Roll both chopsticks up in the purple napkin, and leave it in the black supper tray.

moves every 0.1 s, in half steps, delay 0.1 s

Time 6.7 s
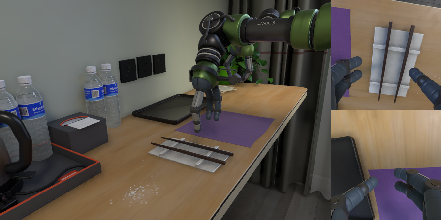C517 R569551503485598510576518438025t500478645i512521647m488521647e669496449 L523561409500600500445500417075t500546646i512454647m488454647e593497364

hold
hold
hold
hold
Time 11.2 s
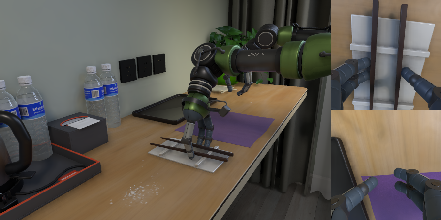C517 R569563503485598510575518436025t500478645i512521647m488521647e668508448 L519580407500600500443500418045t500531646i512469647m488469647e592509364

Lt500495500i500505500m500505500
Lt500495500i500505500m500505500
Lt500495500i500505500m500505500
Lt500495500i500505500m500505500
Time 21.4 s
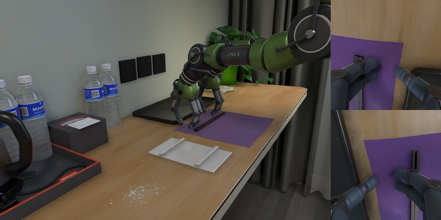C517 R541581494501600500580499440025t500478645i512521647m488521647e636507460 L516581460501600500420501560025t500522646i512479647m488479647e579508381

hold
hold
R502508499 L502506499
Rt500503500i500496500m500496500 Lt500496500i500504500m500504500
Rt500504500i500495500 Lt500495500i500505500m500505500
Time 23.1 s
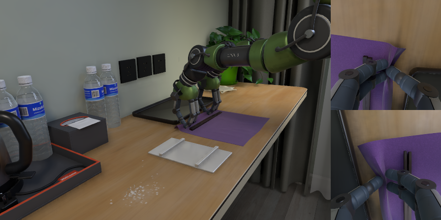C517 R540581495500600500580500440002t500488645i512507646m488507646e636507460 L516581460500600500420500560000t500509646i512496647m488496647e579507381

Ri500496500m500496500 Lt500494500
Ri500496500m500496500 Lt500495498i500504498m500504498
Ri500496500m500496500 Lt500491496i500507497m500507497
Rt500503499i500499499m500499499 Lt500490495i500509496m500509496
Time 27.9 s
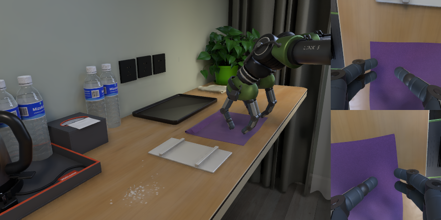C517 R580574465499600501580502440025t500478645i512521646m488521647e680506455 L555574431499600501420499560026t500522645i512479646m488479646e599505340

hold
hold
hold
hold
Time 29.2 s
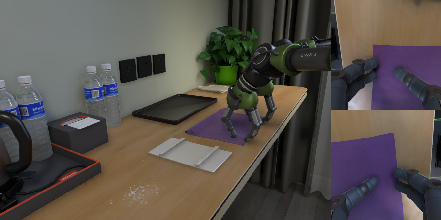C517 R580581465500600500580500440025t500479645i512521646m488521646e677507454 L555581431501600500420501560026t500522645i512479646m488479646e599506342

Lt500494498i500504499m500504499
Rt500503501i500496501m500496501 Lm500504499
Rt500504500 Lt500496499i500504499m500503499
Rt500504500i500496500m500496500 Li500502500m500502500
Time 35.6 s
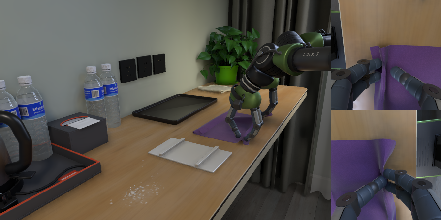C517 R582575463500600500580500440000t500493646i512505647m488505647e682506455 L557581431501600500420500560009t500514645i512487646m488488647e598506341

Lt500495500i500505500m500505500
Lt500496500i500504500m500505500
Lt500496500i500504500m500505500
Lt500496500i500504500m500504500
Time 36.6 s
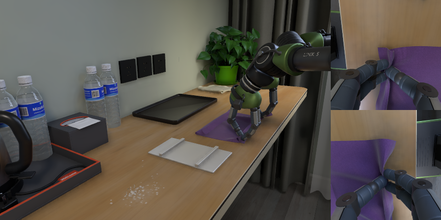C517 R583575463500600500580500440000t500493646i512505647m488505647e682506455 L557581431501600500420500560000t500508645i512496647m488496647e598506341

Lt500492497i500504498m500505498
L501500497
L502488495
L501474493501500502500
L500460491501500502500
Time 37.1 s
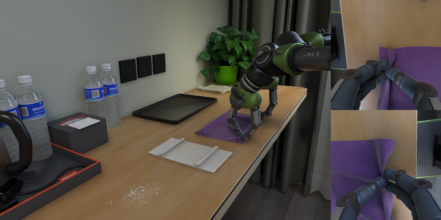C517 R582575463500600500580500440000t500493646i512505647m488505647e682506455 L557580430501600500420501560000t500508645i512496646m488496647e598506340

L500462491
hold
hold
hold
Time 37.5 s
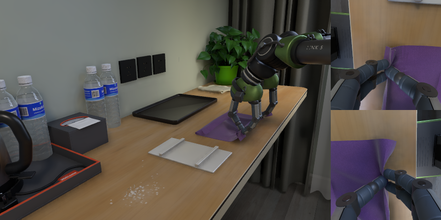C517 R582575463500600500580500440000t500493646i512505647m488505647e682506455 L557575429500600500420500560000t500508645i512496646m488496647e599505338

L500498500
hold
R504494498 L500494500501500502500
R512478492504500504500 L501478497503500505500
R520462486506500508500 L505462493506500508500
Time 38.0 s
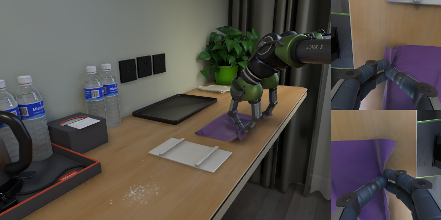C517 R583574463500600500580500440000t500493646i512505647m488505647e682505456 L557574430499600501420499560000t500508645i512496646m488496647e599505338

R526448480506500508500 L513448487506500508500
R523442484 L516440487502500504500
R504438498498500496500 L500438500496500497500
R478442518493500490500 L476442519493500490500
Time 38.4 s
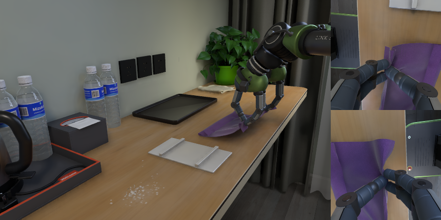C517 R586566461496600503580505440000t500493646i512505647m488505647e687504458 L559565428497600502420496560000t500508645i512496646m488496647e599504334

R450458539488500486500 L449460537491500487500
R430478553487500484500 L433478549489500483500
R414490566487500484500 L420490558487500484500
R406496572489500483500 L412496565487500484500
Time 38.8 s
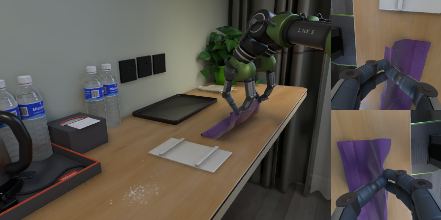C517 R577560467505600496580494440000t500493646i512505647m488505647e674507453 L550561435505600497420506560000t500508645i512496646m488496647e598507348

R401496575489500483500 L408496567487500484500
R403504574488500481500 L412502565487500482500
R405520570486500480500 L417520562486500480500
R411542567486500480500 L422542558483500479500
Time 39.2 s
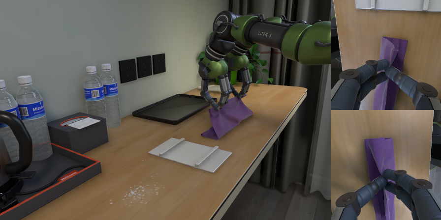C517 R561561479515598489579482441000t500493646i512505647m488505647e651509456 L536561445515598489421518559000t500508645i512496646m488496647e588509368

R418564564483500479500 L427564555483500479500
R424576558486500480500 L431576550486500480500
R432576552487500482500 L438576547487500482500
R444566544490500485500 L446566539490500485500
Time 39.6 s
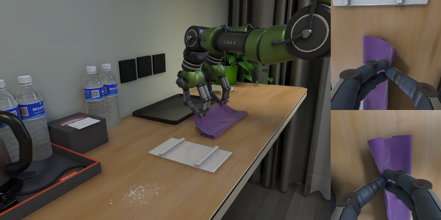C517 R548572489526594480576467443000t500493646i512505647m488505647e629505463 L525572454526594480424533557000t500508645i512496646m488496647e575506386

R462546531 L461546529
R478528518496500497500 L475528517t500494497i500504498m500505497
R491512509t500503497i500499498m500499498 L488514508500500500500t500498499i500499499m500500499
Rt500494499i500507499m500507499 L496504502t500505500i500492500m500492500
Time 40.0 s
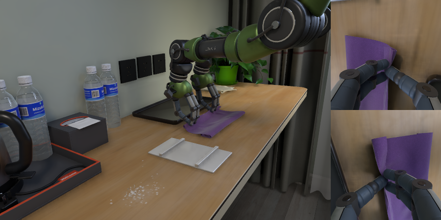C517 R543579493530593477574462445000t500493646i512505647m488505647e619501467 L519579458530593478426538556000t500508645i512496646m488496646e568502394

Rt500490500i500511500m500511500 Lt500509500i500488500m500489500
Rt500490500i500511500m500511500 Lt500510500m500489500
Rt500494500i500507500m500506500 Lt500506500m500493500
Ri500503500 Lm500497500
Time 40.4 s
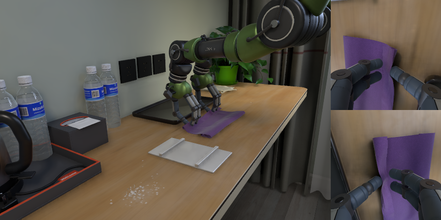C517 R543579493530593477574463445015t500484645i512515646m488515646e619501467 L519579458530593477426538556015t500517645i512485646m488485646e567502394

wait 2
R500498500 L500498500
R495496503 L496494504
R488490508 L489488510
R487478509504500503500t500493500i500506500m500507500 L488478511502500504500t500507500i500493500m500493500
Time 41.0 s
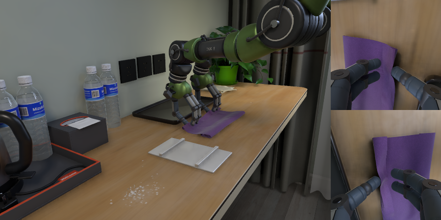C517 R542579493530593477574463445016t500483645i512516646m488516646e618501468 L518579458530593478426538556016t500517645i512484646m488484646e567502394

R495460503510500511500t500487500i500513500m500513500 L497462504508500512500t500513500i500487500m500487500
R511450490514500520500 L512452492514500520500
R530460476520500526500 L531460478520500526500
R548476462521500528500i500503500 L547476465521500528500
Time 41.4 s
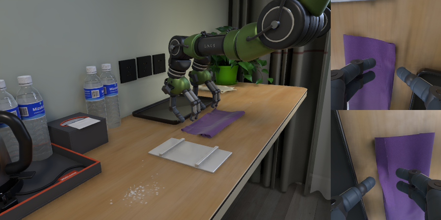C517 R541573494524595482576470443038t500471645i512527646m488527646e625504465 L518573459524595482424530557039t500529645i512473646m488473646e572505389

R563492448521500528500 L563492457521500528500
R577500434521500528500 L578500450521500528500
R591506423520500526500 L594504441520500526500
R593506422516500523500 L595506441518500522500
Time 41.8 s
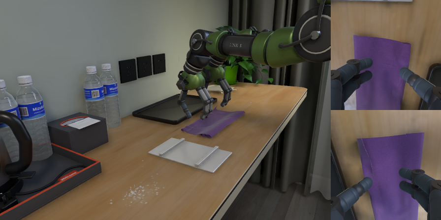C517 R551572486509599494580489440041t500470645i512529646m488529646e647509456 L527572452509599493420511560042t500530645i512471646m488471646e586509371

R569504441511500517500 L570504456513500516500
R537502468 L537502475
hold
R502502499
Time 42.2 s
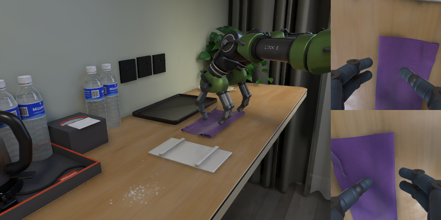C517 R561572477499600500580501440042t500470645i512529646m488529646e660509454 L538572446500600500420500560042t500530645i512471646m488471646e593509360

L500500500
R502500499 L502500499
R502516499 L500516500
R500540500499500498500 L496538504499500498500
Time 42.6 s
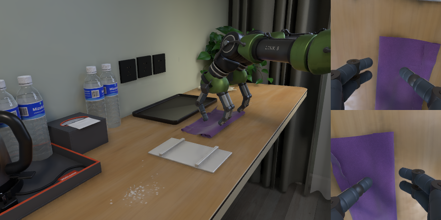C517 R561573477500600500580500440042t500470645i512529646m488529646e660509454 L537573446500600500420500560042t500530645i512471646m488471646e593509360

R498552501 L492550506
R498546501 L494548505
R498532501 L498534501
R502520499 L500520500
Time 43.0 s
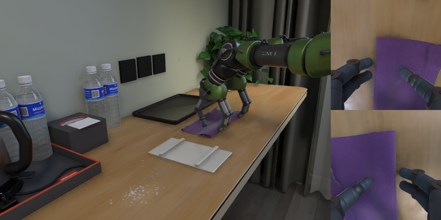C517 R560580477501600499580499440042t500470645i512529646m488529646e658509454 L536580447501600499420501560042t500530645i512471646m488471646e591509362

L502510499
hold
Rt500499501 Lt500500501
R502506499
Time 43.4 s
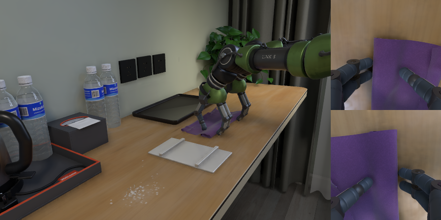C517 R560581477500600500580500440041t500470645i512528646m488528646e658509454 L536581447500600500420500560042t500530645i512471646m488471646e591509362

Rt500500501i500499501m500499501 Li500501500m500501500
Rt500504500i500496500m500496500 Lt500496500i500504500m500505500
Rm500495500 Lt500496500
Rt500505500i500495500m500495500 Lt500496500i500504500m500505500
Ri500495500m500495500 Lt500496500i500504500m500504500
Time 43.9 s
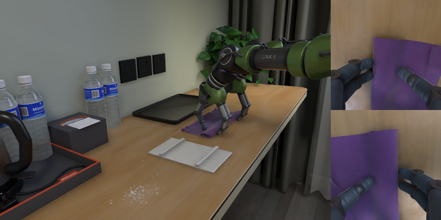C517 R560581477500600500580500440036t500473645i512526646m488526647e658509454 L536581447500600500420500560035t500527645i512474646m488475646e591509362

Rt500504500i500495500m500495500 Lt500496500i500504500m500504500
Rt500504500i500495500m500495500 Lt500496500i500504500m500504500
Ri500495500m500495500 Lt500496500i500504500m500504500
Rt500504500i500495500m500495500 Lt500496500i500504500m500504500
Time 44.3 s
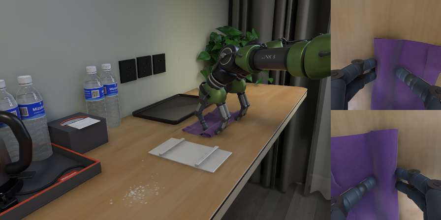C517 R560581477500600500580500440027t500477645i512522646m488521647e658509454 L536581447500600500420500560028t500523645i512478646m488479646e591509362

Ri500495500m500495500 Li500504500m500504500
Rt500503501i500495500m500495500 Lt500497500i500504500m500504500
Rt500503501i500495500m500495500 Lt500497500i500504500m500504500
Rt500504501i500495500m500495500 Lt500497501i500504500m500504500
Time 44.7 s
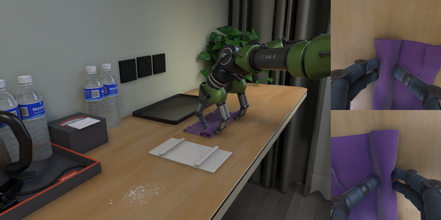C517 R560581477500600499580500440019t500480645i512517647m488516647e658509454 L536581447500600500420500560020t500520645i512483646m488483646e591509362

Rt500504500i500495500m500495500 Lt500497501i500504500m500505500
Rt500505500i500495500m500495500 Lt500497500i500504500
Rt500499500i500495500m500494500 Lt500496500i500504500m500505500
Rt500499500i500494500m500494500 L504506496t500495500i500505500m500505500
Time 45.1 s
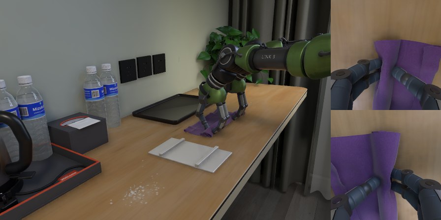C517 R560581477500600500580500440013t500482646i512513647m488512647e658509454 L536581447500600500420500560015t500518645i512486647m488486647e591509363

Ri500493499m500493499 Lt500501500i500505500m500506500
Rt500501500i500493499m500493499 Li500506500m500506500
Rt500501500i500493499m500493499 Li500507499m500507499
Ri500493499m500493499 Li500507499m500507499
